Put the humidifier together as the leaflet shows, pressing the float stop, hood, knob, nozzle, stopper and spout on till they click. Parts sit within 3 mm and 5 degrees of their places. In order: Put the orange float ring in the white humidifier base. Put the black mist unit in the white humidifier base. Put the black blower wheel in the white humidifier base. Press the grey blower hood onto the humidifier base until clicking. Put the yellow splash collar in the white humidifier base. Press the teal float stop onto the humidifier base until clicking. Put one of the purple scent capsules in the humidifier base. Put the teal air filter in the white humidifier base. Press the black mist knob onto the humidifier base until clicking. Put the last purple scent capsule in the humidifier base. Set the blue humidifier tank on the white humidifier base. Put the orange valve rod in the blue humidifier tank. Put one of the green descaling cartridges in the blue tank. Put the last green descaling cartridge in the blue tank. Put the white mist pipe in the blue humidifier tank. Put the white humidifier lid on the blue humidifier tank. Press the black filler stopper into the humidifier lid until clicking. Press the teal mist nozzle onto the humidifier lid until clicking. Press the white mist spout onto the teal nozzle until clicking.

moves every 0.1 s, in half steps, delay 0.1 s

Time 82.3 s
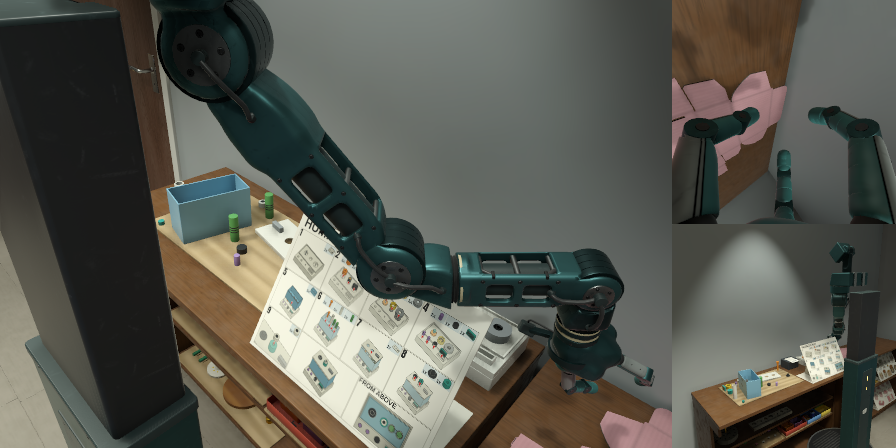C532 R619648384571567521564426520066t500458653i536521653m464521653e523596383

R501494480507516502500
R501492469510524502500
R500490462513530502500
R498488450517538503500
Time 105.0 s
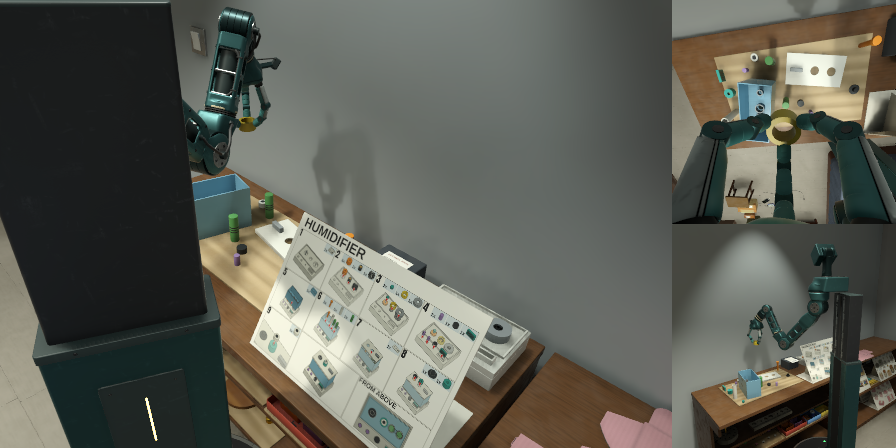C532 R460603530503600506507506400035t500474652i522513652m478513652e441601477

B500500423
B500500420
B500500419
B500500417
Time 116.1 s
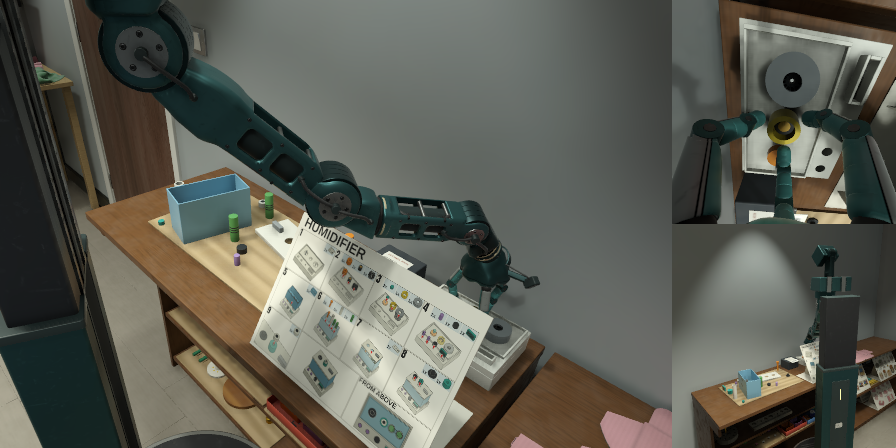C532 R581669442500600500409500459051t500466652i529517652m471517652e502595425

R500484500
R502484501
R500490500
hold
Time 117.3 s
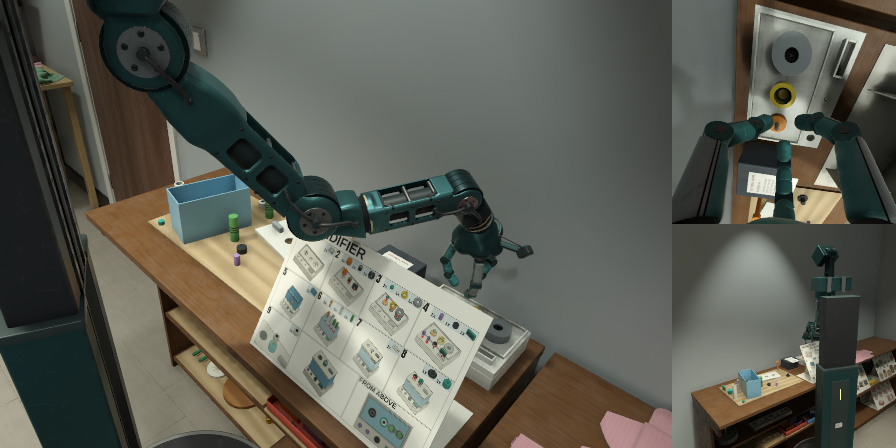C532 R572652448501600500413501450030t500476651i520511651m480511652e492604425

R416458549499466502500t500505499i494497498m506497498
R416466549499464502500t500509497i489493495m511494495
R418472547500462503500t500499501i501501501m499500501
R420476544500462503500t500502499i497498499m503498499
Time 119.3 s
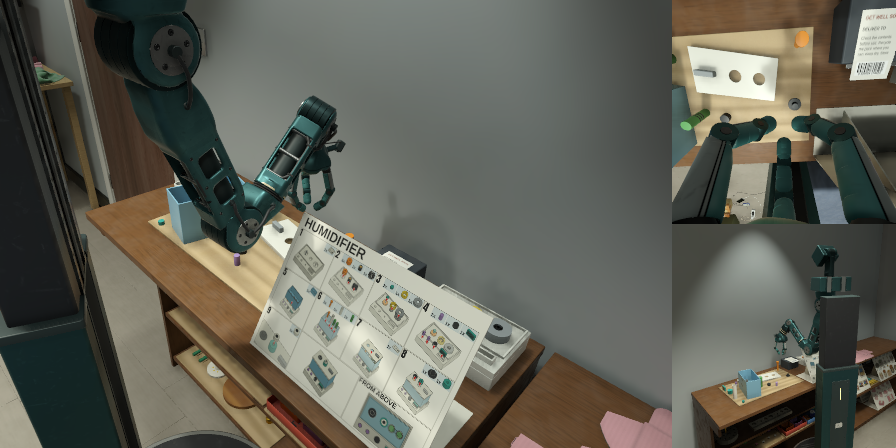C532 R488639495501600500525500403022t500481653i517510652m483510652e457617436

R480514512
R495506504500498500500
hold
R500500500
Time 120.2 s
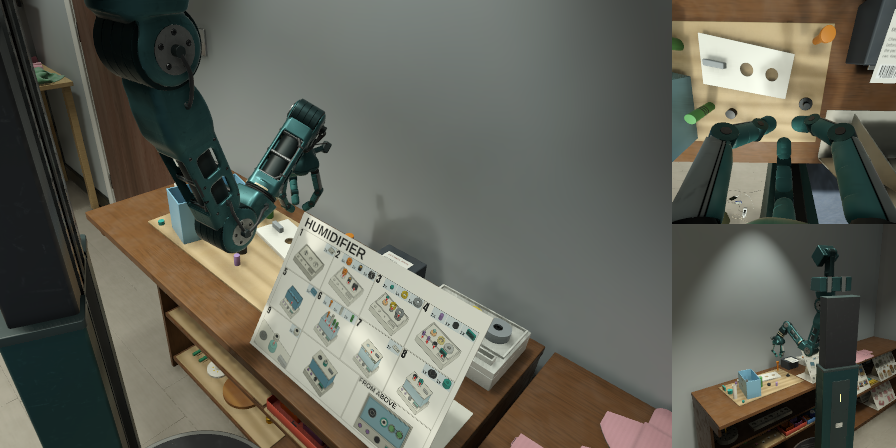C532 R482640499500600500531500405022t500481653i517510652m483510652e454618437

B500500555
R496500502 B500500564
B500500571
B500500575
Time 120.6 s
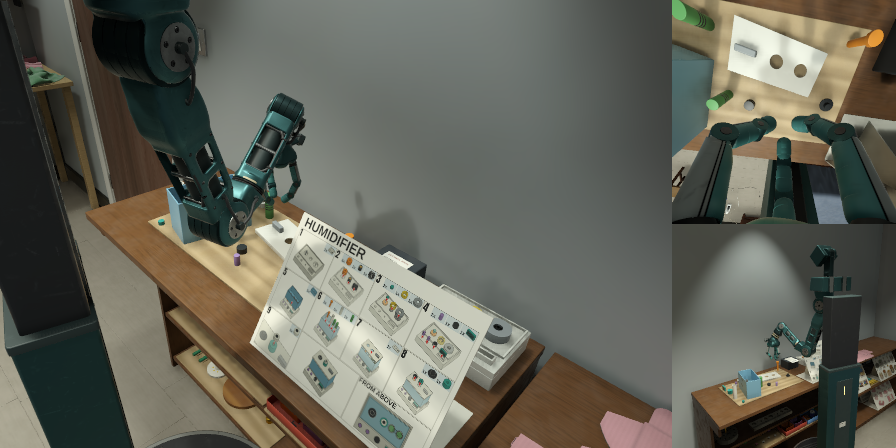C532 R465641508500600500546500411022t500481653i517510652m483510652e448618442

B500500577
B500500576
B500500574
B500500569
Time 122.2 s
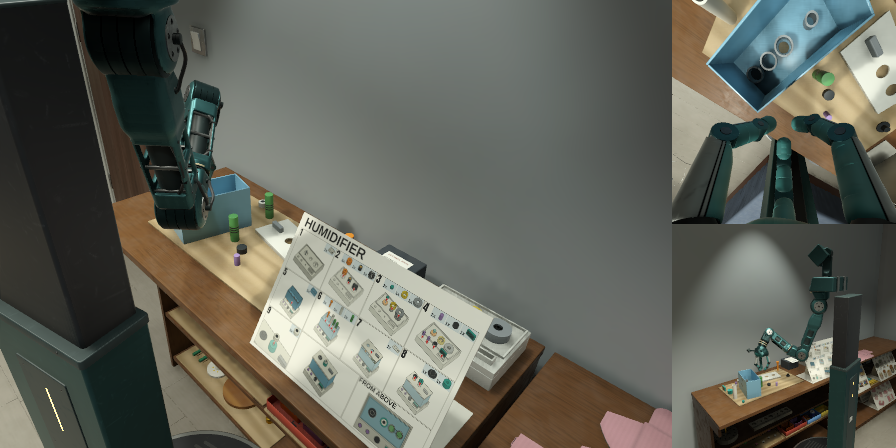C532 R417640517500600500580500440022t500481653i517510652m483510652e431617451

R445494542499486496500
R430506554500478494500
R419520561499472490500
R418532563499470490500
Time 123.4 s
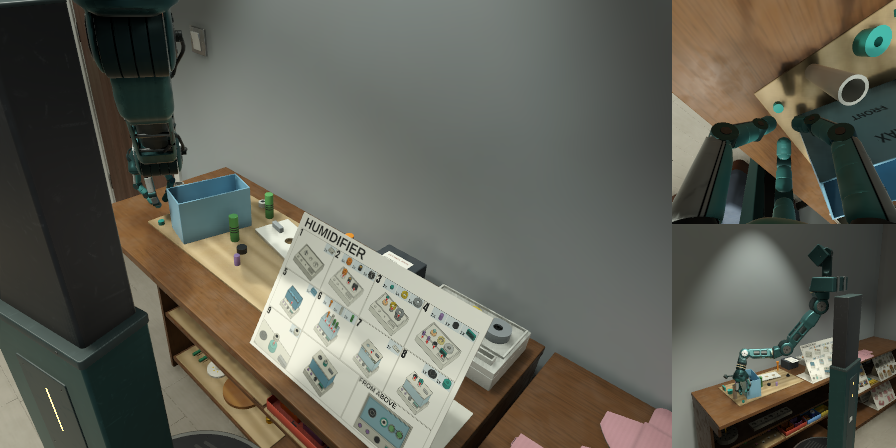C532 R384672542513599499595487473022t500481653i517510652m483510652e414601477

R502534499
R502514499
hold
hold
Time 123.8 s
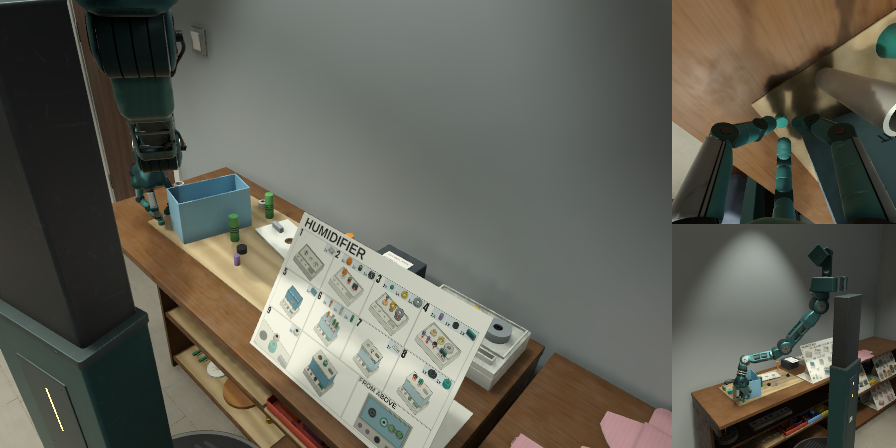C532 R384678542512599500595488473022t500481653i517510652m483510652e414601477

R500500500
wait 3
R500502500
R499504498
R499508498
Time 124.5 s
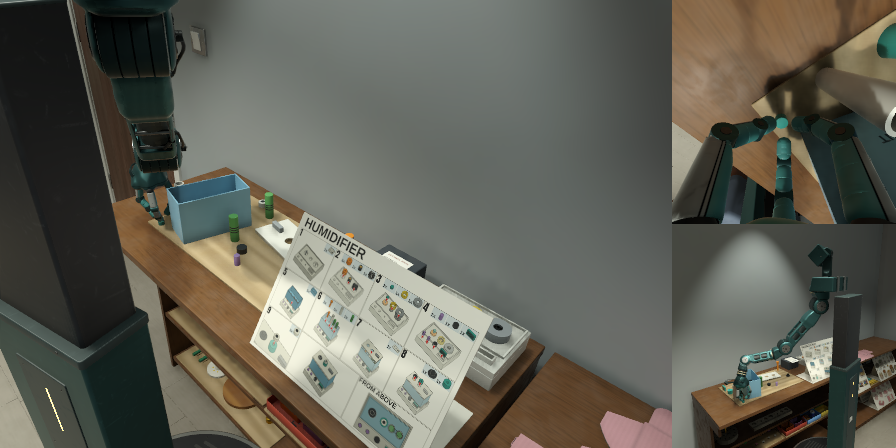C532 R384679542512599500595488472022t500481653i517510652m483510652e414601477

R499512498
R500514500
R500516500
R500514500
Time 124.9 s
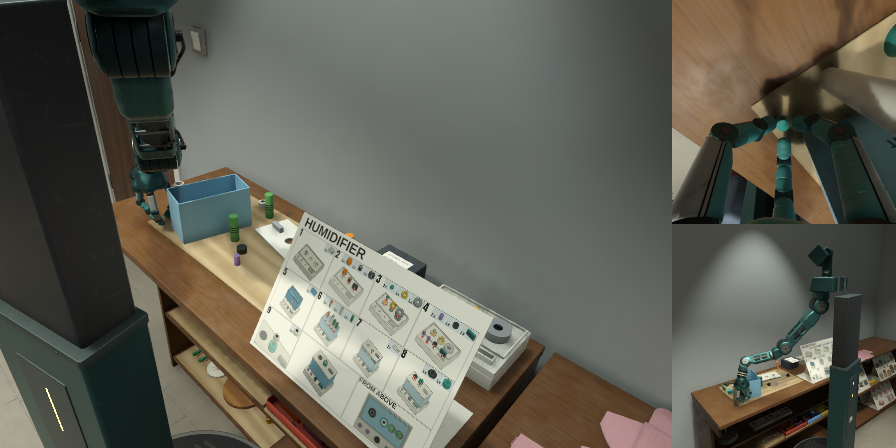C532 R384681542512599500595488472022t500481653i517510652m483510652e414600479

R500510500
R500506500
hold
hold
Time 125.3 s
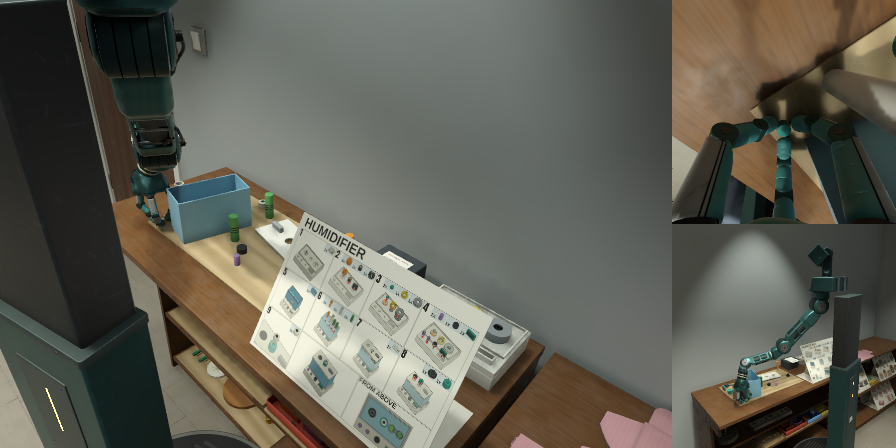C532 R384683542512599500595489472021t500481652i517510652m483510652e413599479

R502502499t500502500i498499500m502499500
Rt500504500i497498500m504498500
Rt500504500i496498500
Rt500504500i496498500m504498500
Rt500501500i498499499m502499499
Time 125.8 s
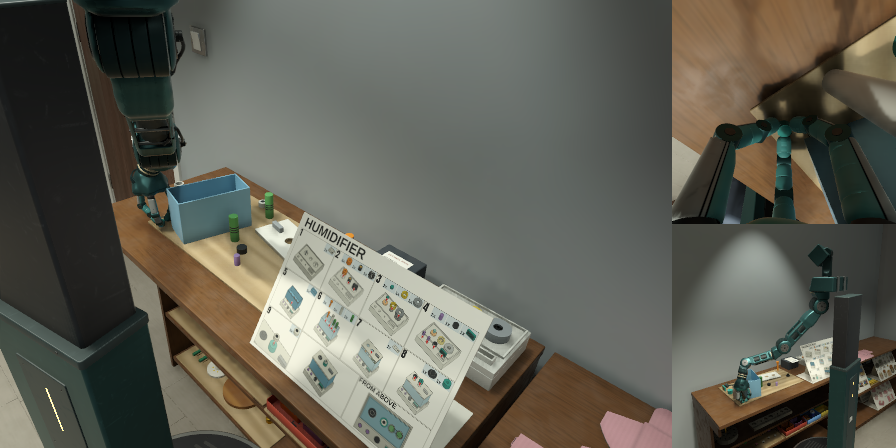C532 R384683542512599500595489472015t500485652i514508653m486508653e413599479

Rt500504497i493496496m507496496
Rt500508495i489493493m512493493
Rt500510495i487493493m513492493
hold
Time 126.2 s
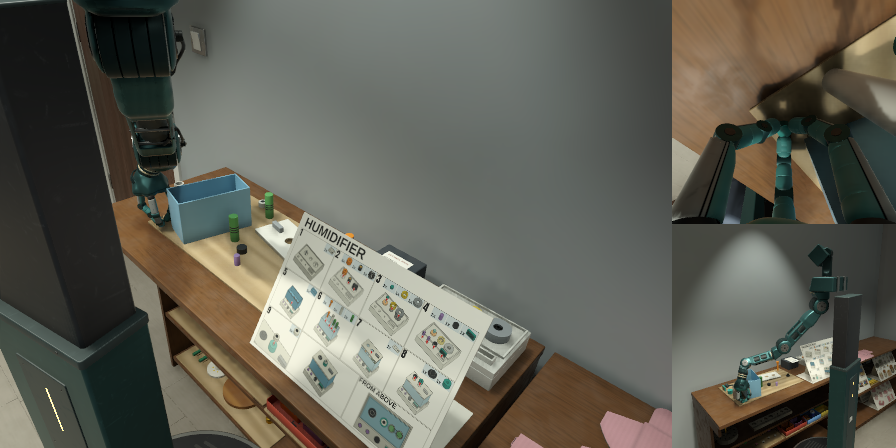C532 R384683542512599500595488472013t500486651i513508652m487507652e413599479

hold
R498478501500496500500t500508496
R498454501500490500500
R496434501501474502500
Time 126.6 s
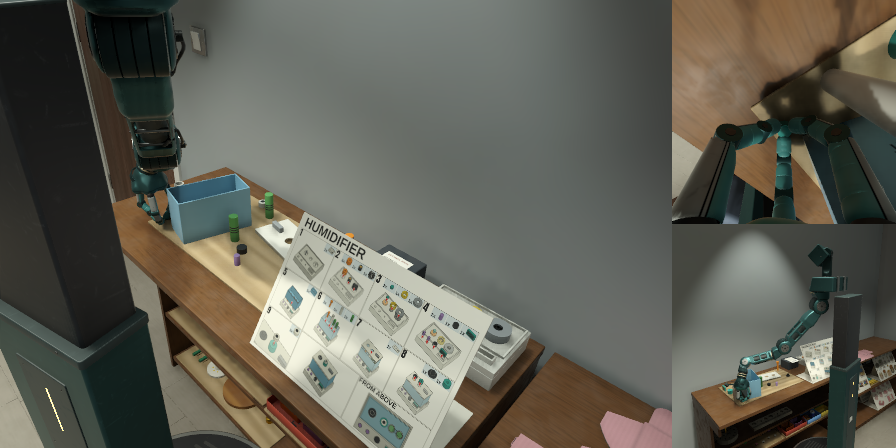C532 R384678542512599500596488476013t500486651i513508652m487507652e414601478

R496426499501458502500
R490430501499448502500
R484442502499444502500
R483452505499442502500
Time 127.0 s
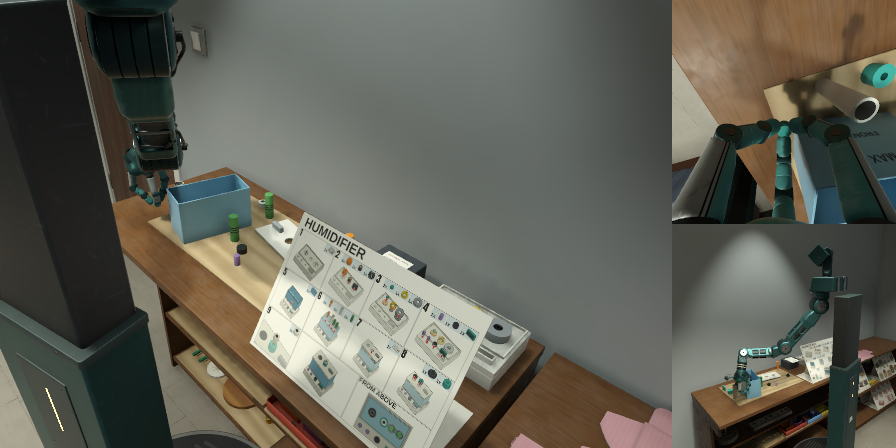C532 R382664542509599505599490511013t500486651i513508652m487507652e414599479

R484462500501442502500
R483470498501442502500
R485476498500444500500
R487482499500444500500
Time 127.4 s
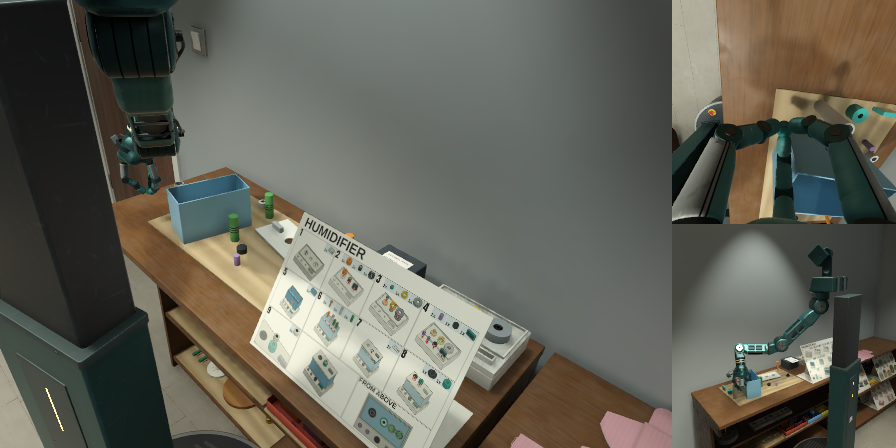C532 R378657543505599509585491551013t500486651i513508652m487507652e411594484

R489488499502444499500
R489492499504444499500
R490494501504444499500
R492498500504442499500
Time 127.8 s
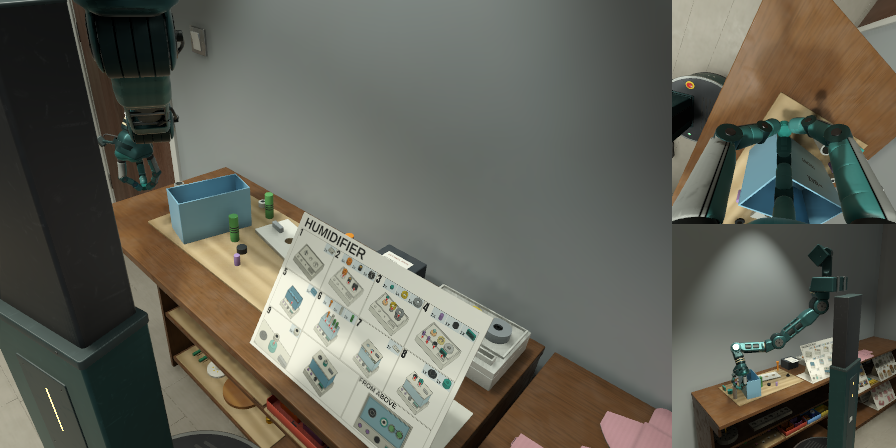C532 R375655543501599513552489585013t500486651i513508652m487507652e408588488

R493500498506442498500
R493504498508444498500
R494506500508444498500
R494506500507444496500
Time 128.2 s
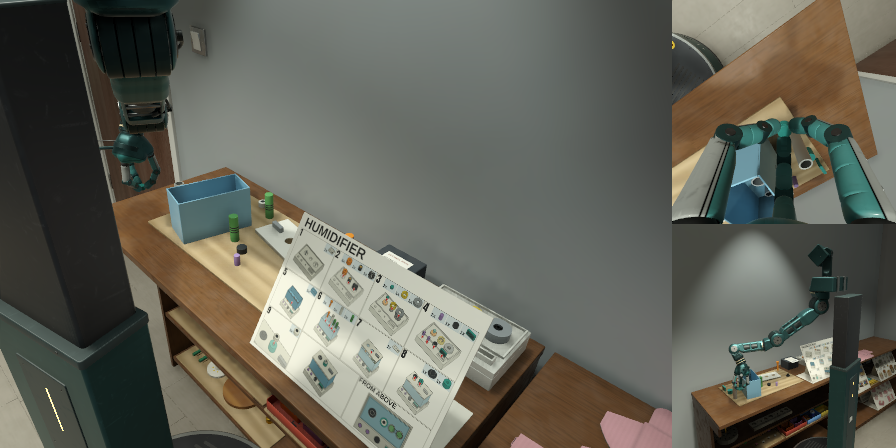C532 R374656543496598517518484597013t500486651i513508652m487507652e404584490

R496508499509444495500
R495510497509444495500
R495510497509444494500
R497510497508444492500
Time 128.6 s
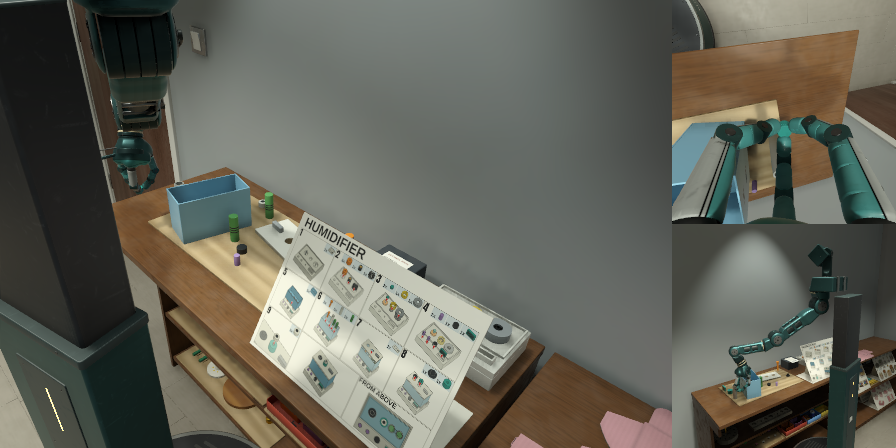C532 R373658542491597521471477593013t500486651i513508652m487507652e401584489

R497510497508444490500
R498510494505444488500
R500510494505446488500
R502506493505446488500
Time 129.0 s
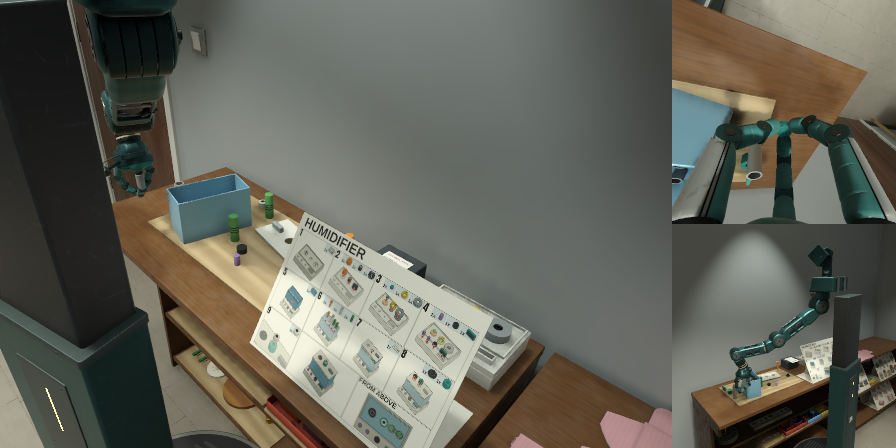C532 R372660541490597521438477575013t500486651i513508652m487507652e398585486

R504504491505444488500
R505502488505444486500
R509500485505444486500
R512496482505444488500
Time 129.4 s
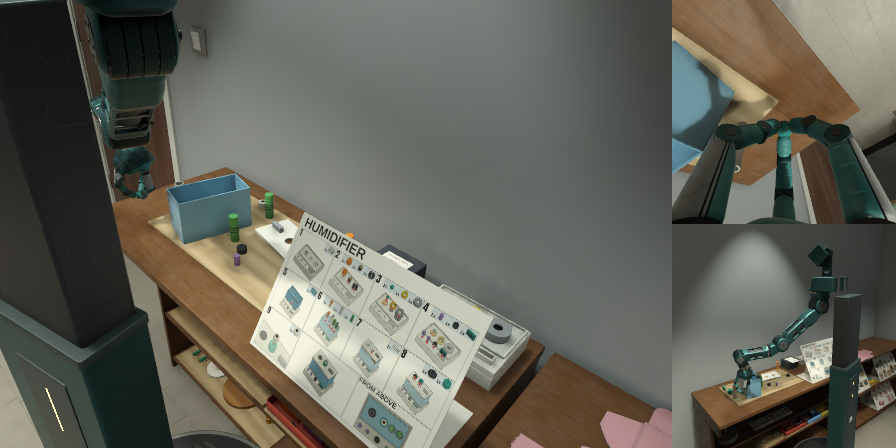C532 R374660539490597520411482542013t500486651i513508652m487507652e398593479

R515492479505446488500
R522482473507446488500
R530470463507444488500
R543464445505444486500
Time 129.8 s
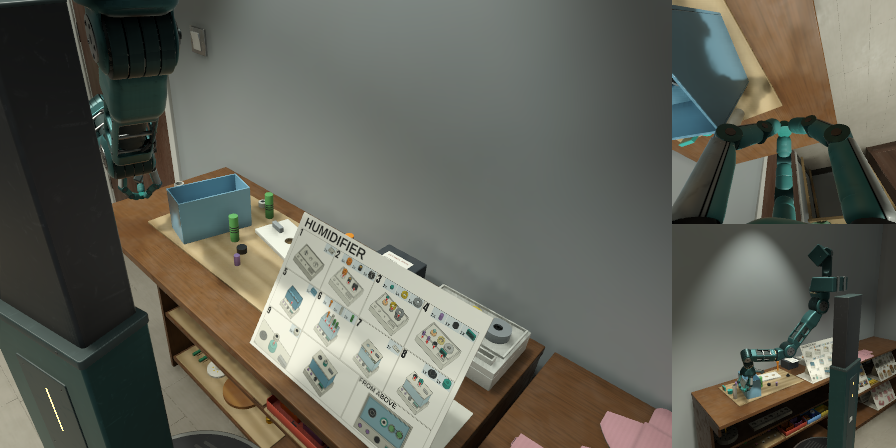C532 R378657533490597521401489502013t500486651i513508652m487507652e403604467

R559462435502446485500
R576466434498456484500
R590472441493466483500
R599482453492476486500
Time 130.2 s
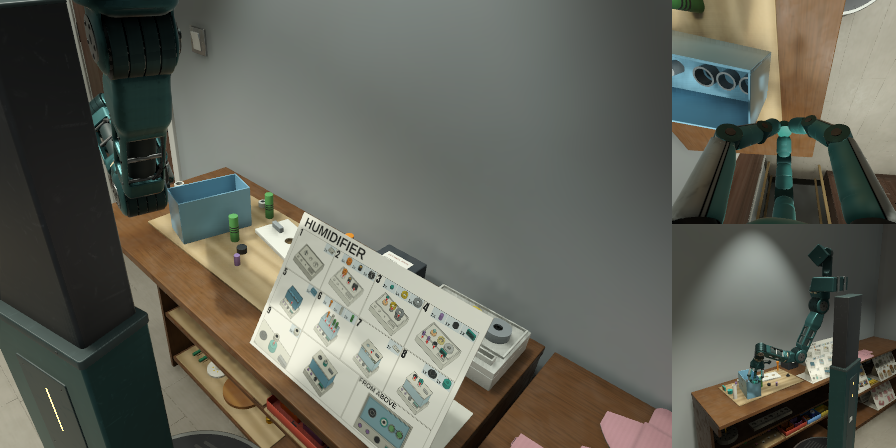C532 R394649520495598517405500469013t500486651i513508652m487507652e413615453

R604488462490484486500
R604492464489490489500m513492492
R604494464490496492500
R606494462492502494500
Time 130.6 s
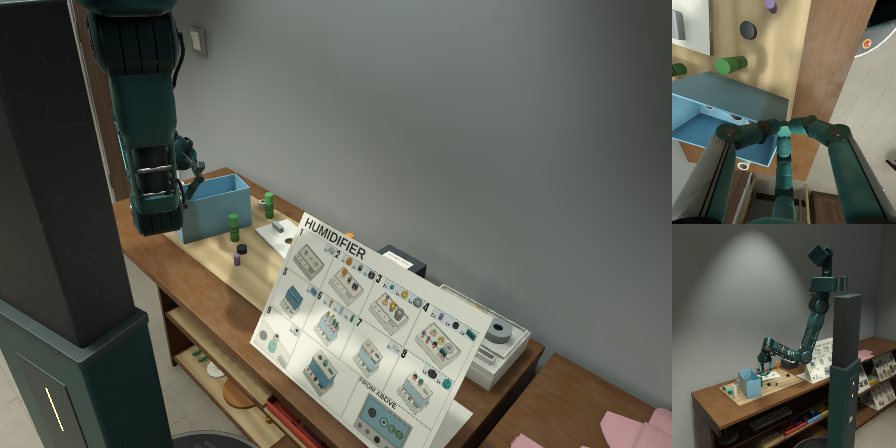C532 R417647511501600510408505461013t500486651i513508652m487507652e423619444

R606494462492506494500
R604496462494510493500
R604496462495512495500
R604496462497512497500
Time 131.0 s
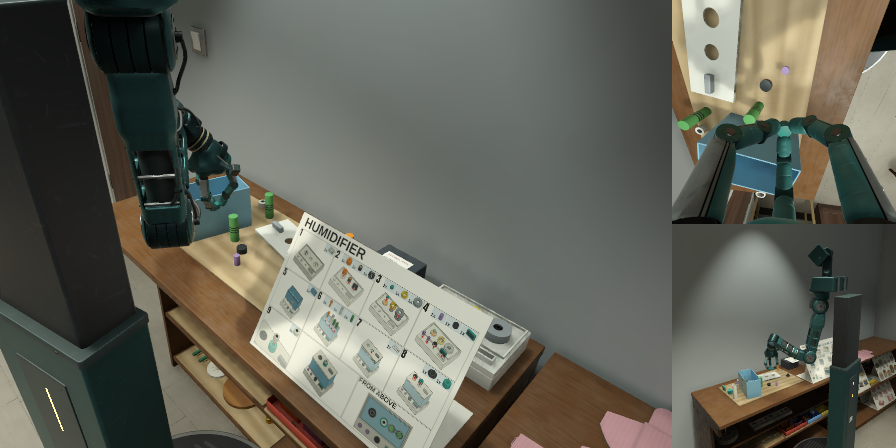C532 R439646503505600505406506467013t500486651i513508652m487507652e430621437

R606496462498512499500
R605496460499512498500
R603496460500512500500
R605496460500514500500
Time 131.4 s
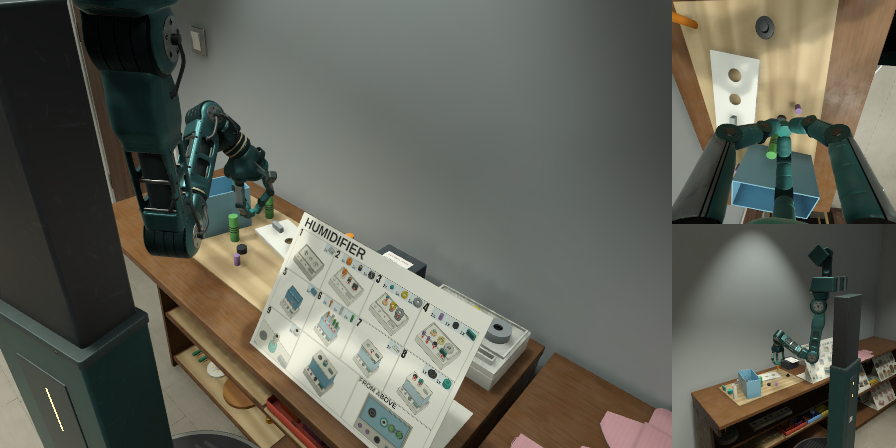C532 R462645494504600503403505475013t500486651i513508652m487507652e433621432

R606496462502514499500
R605496460504512501500
R605496460504512501500
R605496460502514501500
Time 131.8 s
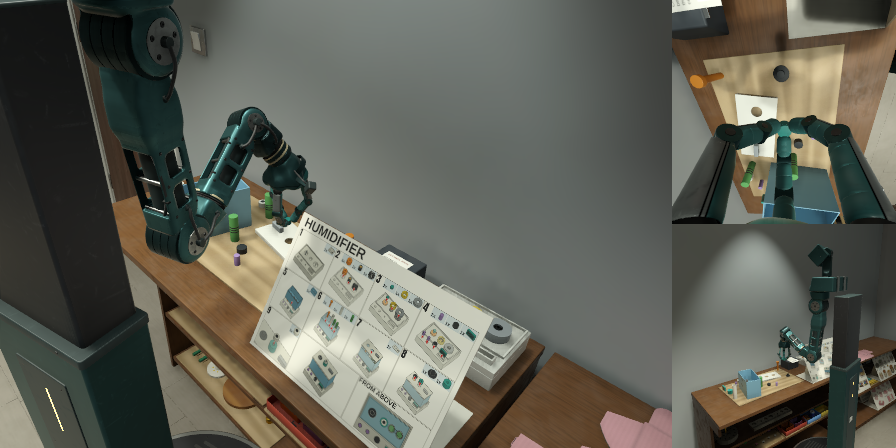C532 R484644485503600505401504484013t500486651i513508652m487507652e436621431

R605496460503514503500
R605496460505514503500
R605494458505514505500
R605494458505514505500
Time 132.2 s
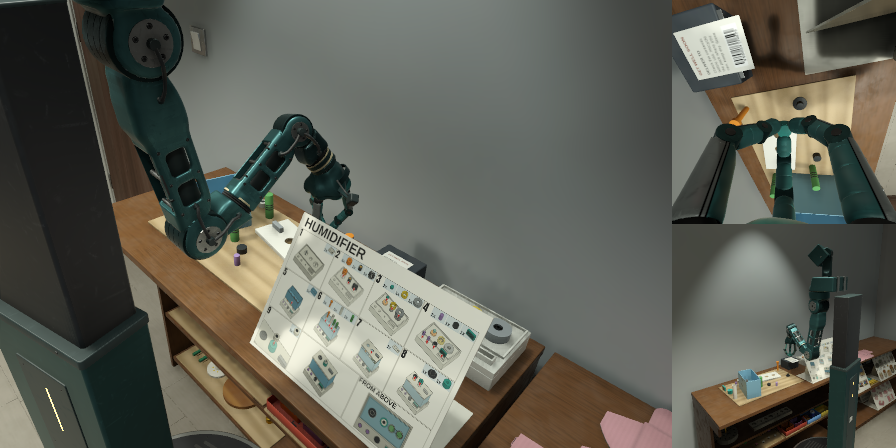C532 R507643476500600508400500495013t500486651i513508652m487507652e445620435

R605496458505512505500
R604496456505514505500
R604494456506516507500
R604494456504516507500
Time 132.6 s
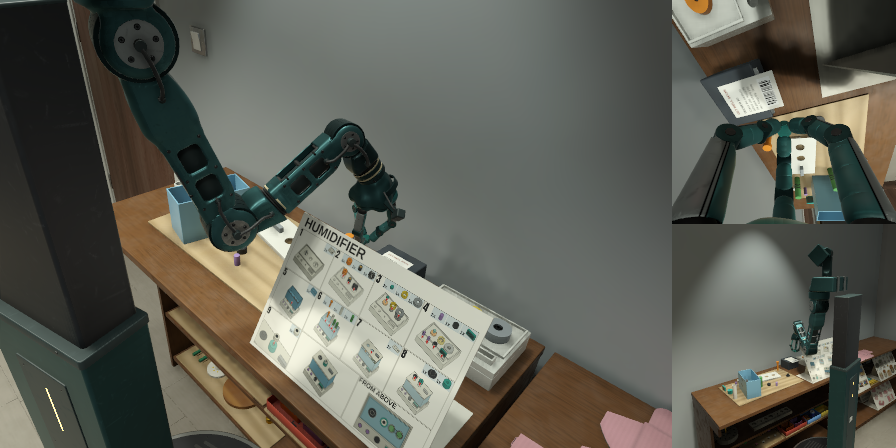C532 R529642467496599513400495505013t500486651i513508652m487507652e461616437

R606494455502516506500
R605500458497518505500
R604508462494520502500
R601528469489522499500
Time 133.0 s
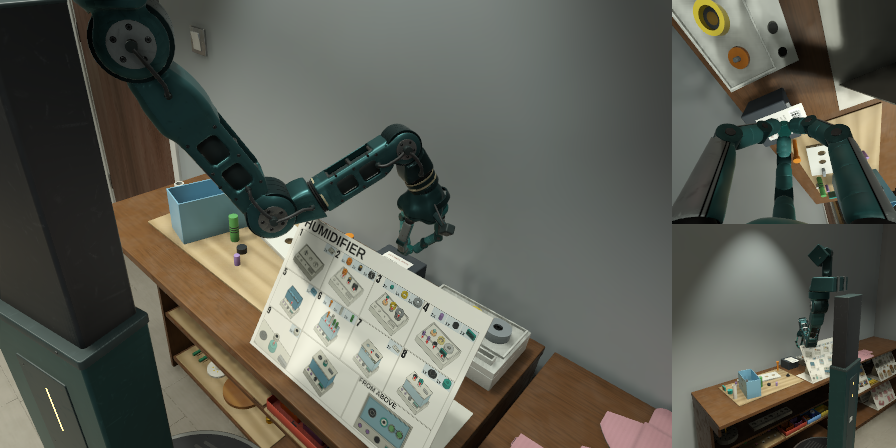C532 R552643458492599513402490518013t500486651i513508652m487507652e479606437

R595548477484520494500
R576568484483516490500
R555580488484510488500
R530572494489506490500
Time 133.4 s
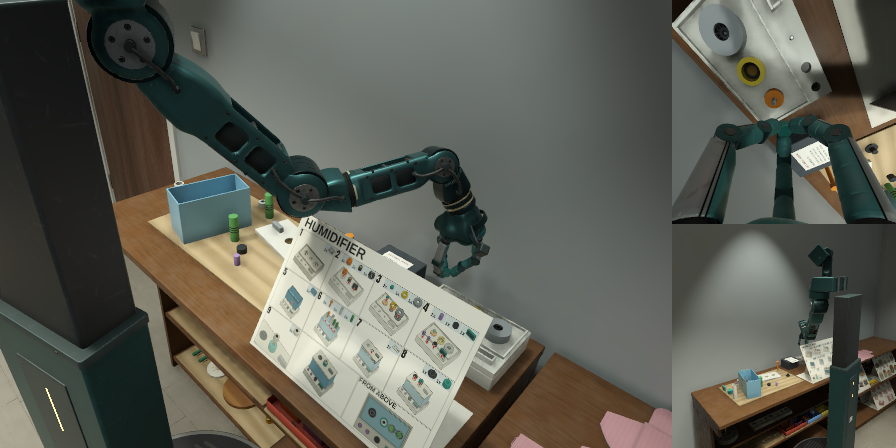C532 R569656452497600502405496530013t500486651i513508652m487507652e490597439

R510556499494502493500
R502534501
R499516502
hold
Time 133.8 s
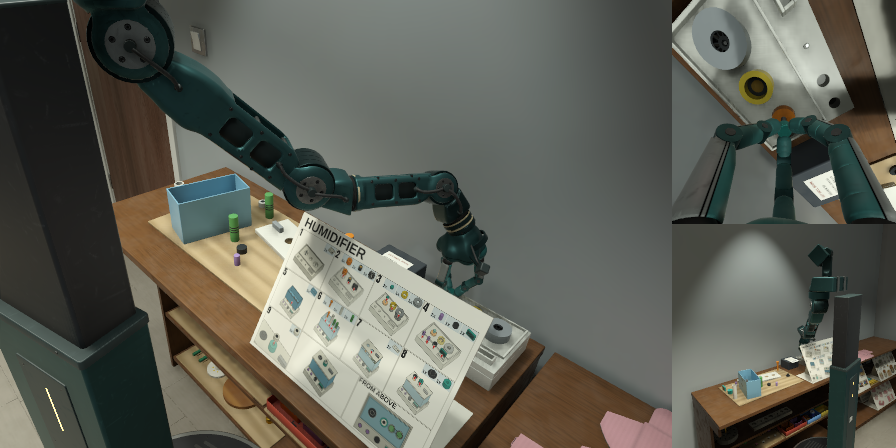C532 R570664452500600500405500531013t500486651i513508652m487507652e491596440

hold
R500500500
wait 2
R501502502503500503500
R502506501506500509500
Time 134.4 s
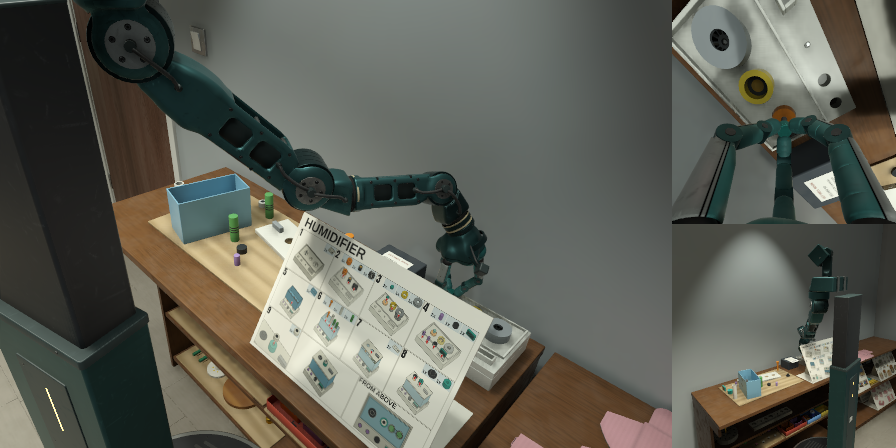C532 R570664452499600501405499531013t500486651i513508652m487507652e491596440

R504508501508500508500t500507497i488492493
R502508501505500505500
R500508500
R500508500
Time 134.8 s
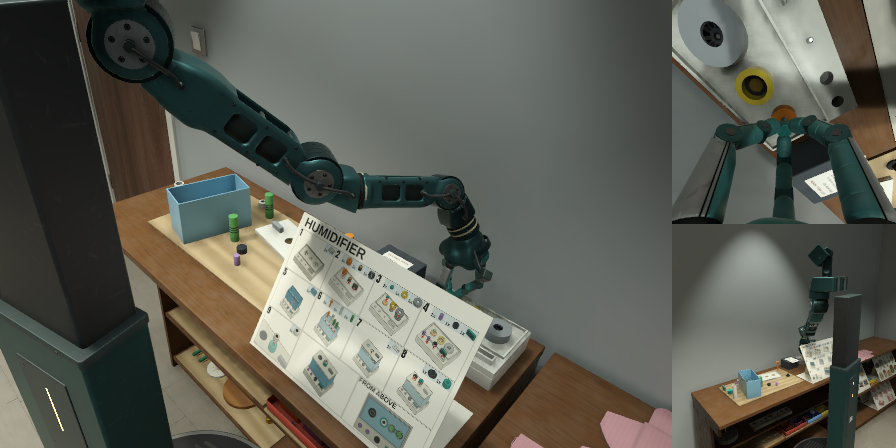C532 R571666453495600504405494531013t500486652i513508651m487507651e495592440

R498508501
R500508500
hold
hold
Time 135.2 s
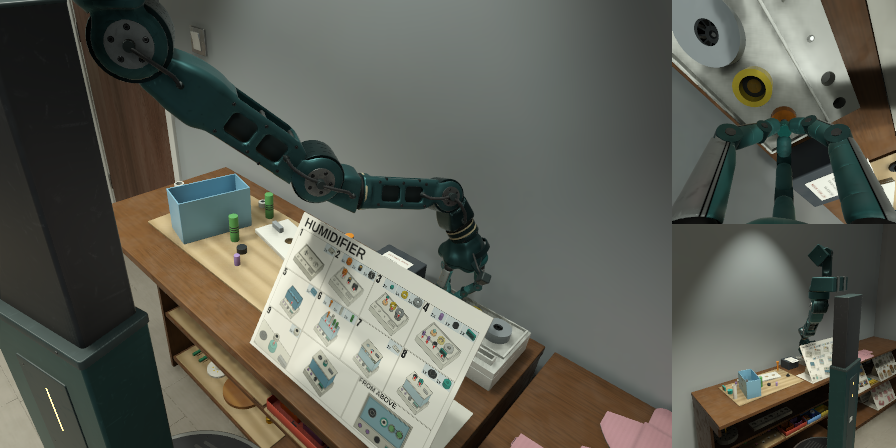C532 R571667453495600504405494531013t500486652i513508651m487507651e495592440

R500502500
hold
hold
R500506500t500513493i482488488m519489488
R500508500t500518490i477485483m524486483
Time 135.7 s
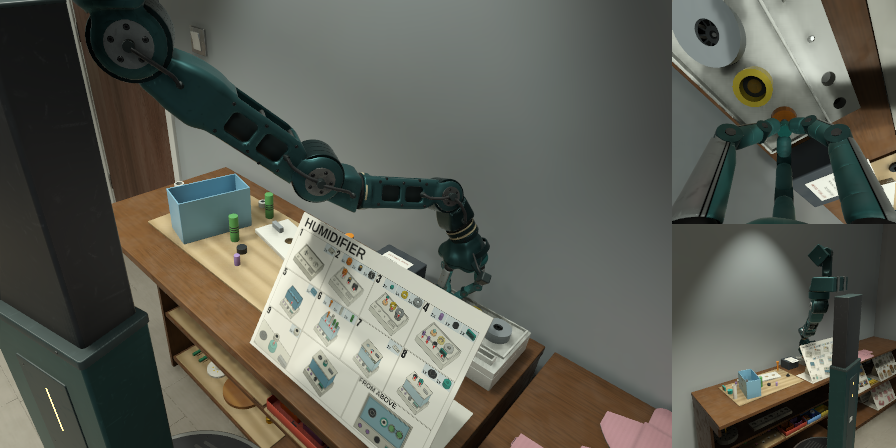C532 R571668453495600504405494531012t500486651i513507651m487507651e495591440

R500512500i477485483
R500518500i477485484
R498524501i477485484m524486483
R498528499i477486484
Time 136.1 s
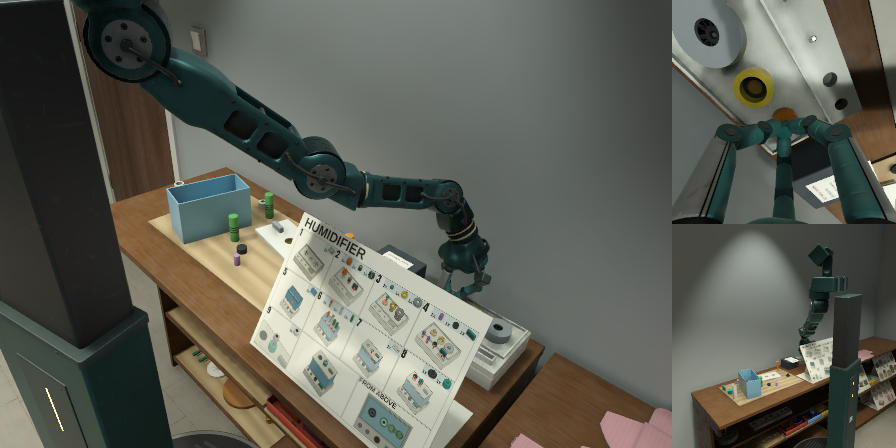C532 R571668453496600504405495531011t500487651i513507651m488507651e496590440

R500528500
R500530500
hold
R498522499
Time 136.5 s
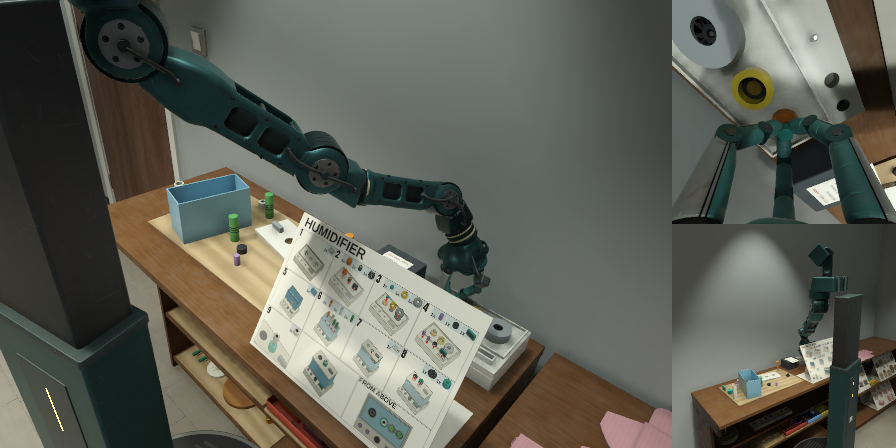C532 R571669453496600504405494531011t500488650i513508650m488507651e498588441

R498510499
R498500499
R498494499
R498492499
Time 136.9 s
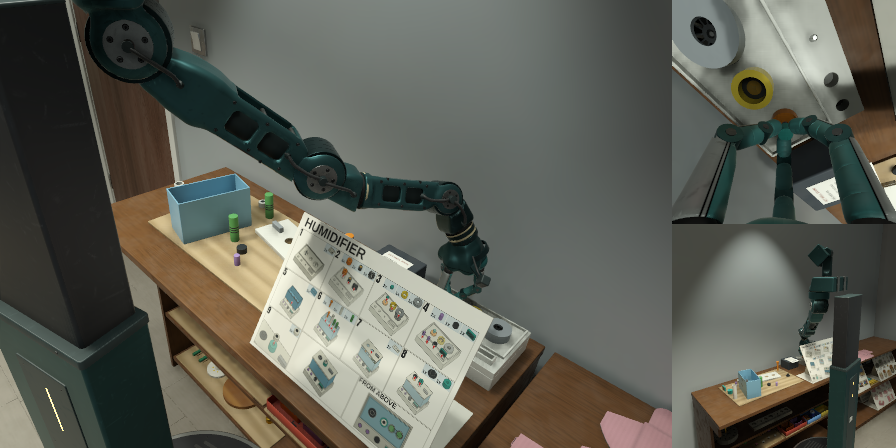C532 R571669453495600504405494531011t500488650i513508650m488507651e495591440

R499492498t500517490
hold
hold
R500494500
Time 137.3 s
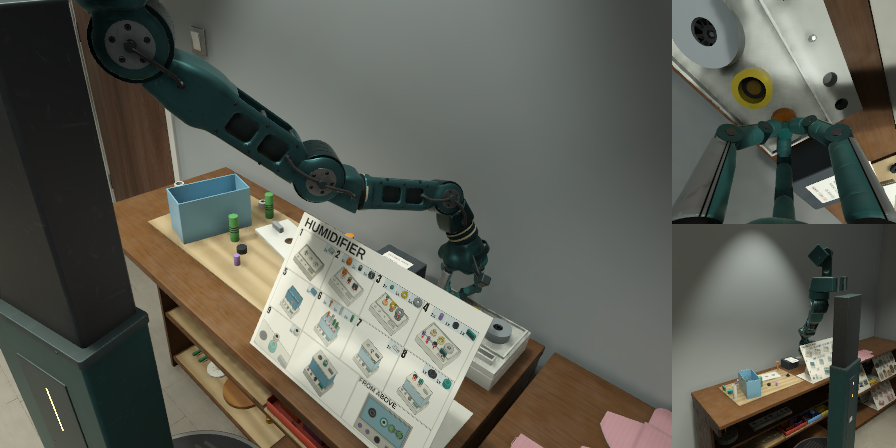C532 R571669453495600504405494531011t500488651i513508651m488507651e495591440

Rt500513493i482489489m519489488
R500492500t500505498i493496497m507496497
Rt500499500i500500499m499500500
Rt500499500i501500500
Rt500498499i501501499m499501499
Rt500498499i501501499m499501499
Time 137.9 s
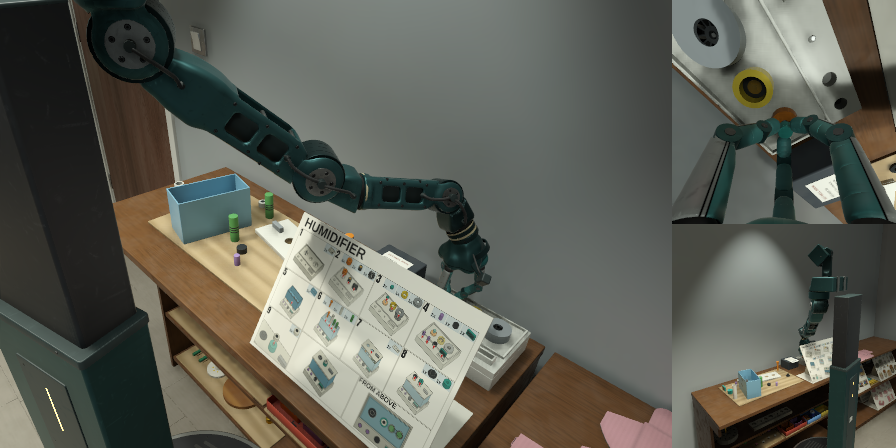C532 R571668453495600504405494531016t500485651i515509652m485508652e495592440

Rt500494500i505503500m495503500
R498498499t500490502i509505501m492505501
R498494499t500490502i507504502
R498476501i504502501m495503500
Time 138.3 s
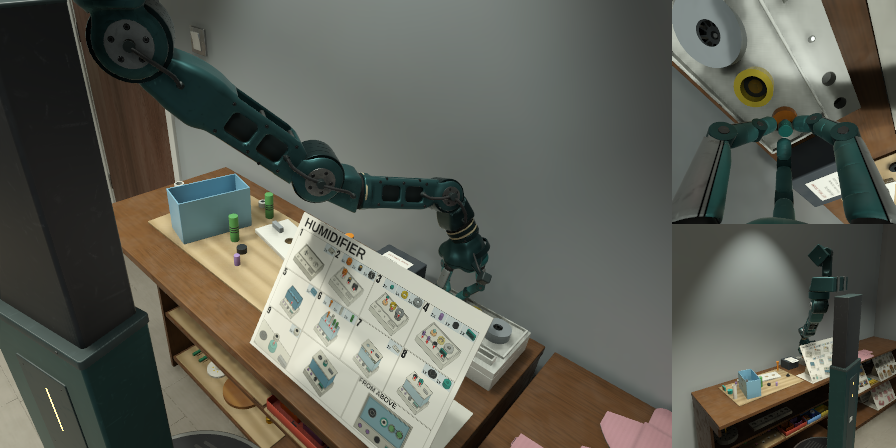C532 R571667453495600504405494531031t500477652i521512652m480512652e494592440

R496454501
R489430507
R481414515500498500500t500499500
R467412532500492500500
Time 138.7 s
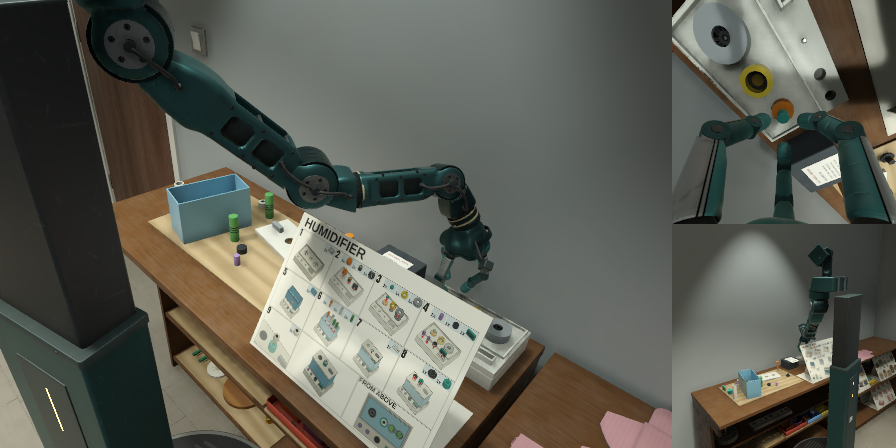C532 R569655453496600504405494531038t500473653i524514652m476514652e491596440

R450418546498486501500
R437430558499482502500
R429444567501478502500
R422458571501476502500
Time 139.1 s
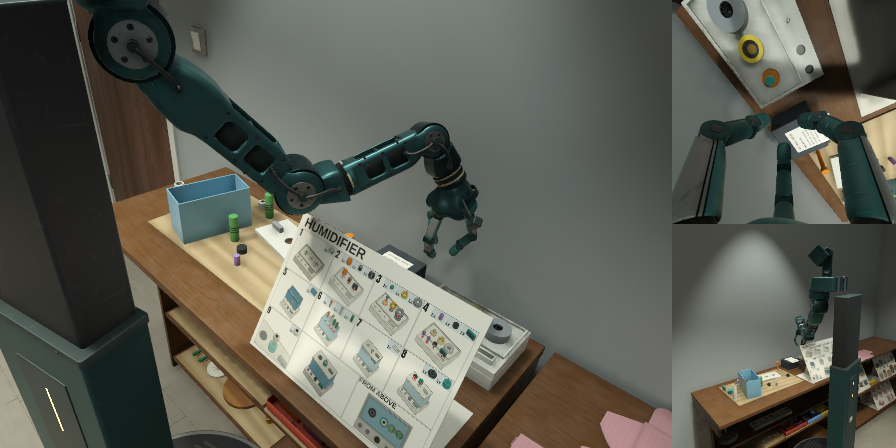C532 R558639464496600504402495521038t500472653i524514652m476514652e483601444

R420468573499474502500
R419474575498472501500
R417480576500470500500
R417484576501470502500
